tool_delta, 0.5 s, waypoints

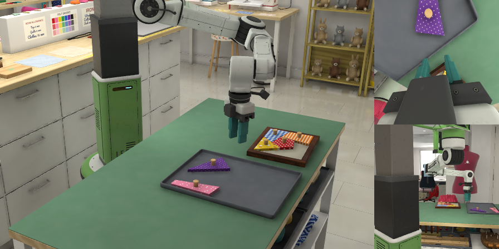R 166 620 1392, 0 100 0, -54 0 84, 36. Base. Camera 711, 0 38 92, 100 -1 0

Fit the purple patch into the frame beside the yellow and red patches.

R590501522500500505500 B500500500
